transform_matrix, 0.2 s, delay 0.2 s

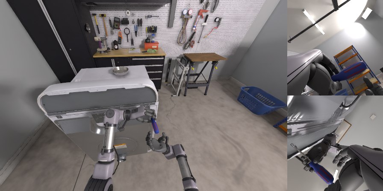R 528 -76 851, 8 0 100, 0 100 0, 63, tips 15 8 124, 24 86 125, 5 86 126, -14 86 121, -36 86 110. L 591 -54 906, -2 -83 -56, -9 56 -82, 15, tips 14 -31 124, 22 -62 126, 5 -60 125, -11 -53 121, -30 -55 109. Base. Head 0 40. Camera 245 0 1386, 77 0 -64, 0 -100 0
right matrix: 0.997 -0.003 0.080 0.528 0.003 1.000 0.003 -0.076 -0.080 -0.003 0.997 0.851; gripper: 0.063; thumb: 0.015 0.008 0.124; index: 0.024 0.086 0.125; middle: 0.005 0.086 0.126; ring: -0.014 0.086 0.121; little: -0.036 0.086 0.110
left matrix: -0.996 -0.086 -0.020 0.591 -0.032 0.559 -0.829 -0.054 0.083 -0.825 -0.560 0.906; gripper: 0.015; thumb: 0.014 -0.031 0.124; index: 0.022 -0.062 0.126; middle: 0.005 -0.060 0.125; ring: -0.011 -0.053 0.121; little: -0.030 -0.055 0.109
base: 0.000 0.000 0.000
head: 0.001 0.698

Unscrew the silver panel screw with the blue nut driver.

right thumb: 0.015 0.009 0.125; ring: -0.015 0.086 0.121; little: -0.037 0.085 0.110
left matrix: -0.987 -0.114 -0.114 0.597 -0.004 0.727 -0.686 -0.054 0.161 -0.677 -0.718 0.908; gripper: 0.000; thumb: 0.019 -0.062 0.112; index: 0.020 -0.040 0.117; middle: 0.005 -0.051 0.120; ring: -0.011 -0.051 0.120; little: -0.031 -0.055 0.109
